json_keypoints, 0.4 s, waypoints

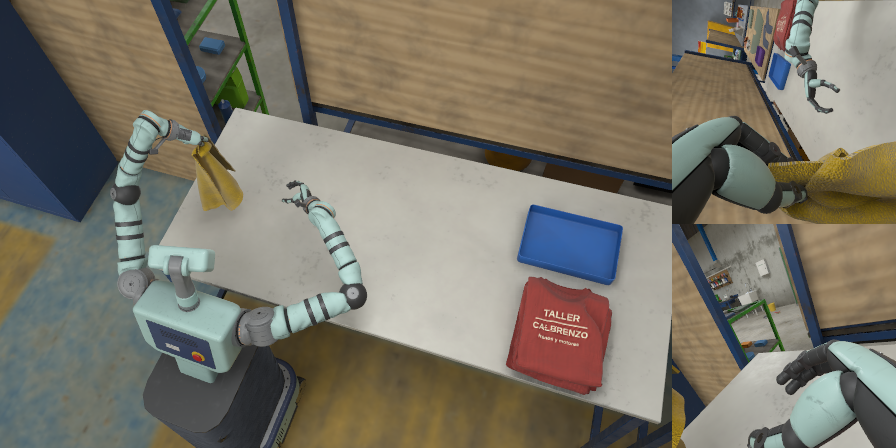R 587 -121 1090, -9 90 -42, 100 9 0, 47, tips 13 9 105, 18 69 105, 3 69 106. L 553 130 1332, 51 5 -86, -9 100 0, 0, tips 12 -29 105, 19 -41 105, 4 -40 106. Base. Camera -403 -859 2877, 44 25 -86, 35 -93 -9
{"right": {"points": [597.8, -228.7, 1140.9, 553.9, -123.8, 1090.0, 620.9, -117.4, 1089.8], "thumb": [12.5, 9.3, 104.7], "index": [17.6, 69.3, 105.2], "middle": [3.1, 69.2, 105.6]}, "left": {"points": [492.9, 124.2, 1435.7, 552.6, 139.9, 1332.4, 554.4, 119.9, 1332.3], "thumb": [11.9, -28.7, 105.4], "index": [19.2, -41.1, 105.2], "middle": [4.1, -40.5, 106.0]}, "base": [0.0, 0.0, 0.000]}

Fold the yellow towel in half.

{"right": {"points": [597.8, -228.6, 1140.9, 553.7, -123.7, 1089.9, 621.1, -117.3, 1089.7], "thumb": [12.6, 9.6, 104.7], "index": [17.5, 68.5, 105.2], "middle": [3.1, 69.0, 105.6]}, "left": {"points": [496.0, 127.2, 1437.1, 553.9, 141.1, 1332.4, 556.6, 121.3, 1333.2], "thumb": [14.3, -49.6, 97.7], "index": [15.7, -27.4, 98.6], "middle": [4.2, -33.7, 102.4]}, "base": [0.0, 0.1, 0.000]}
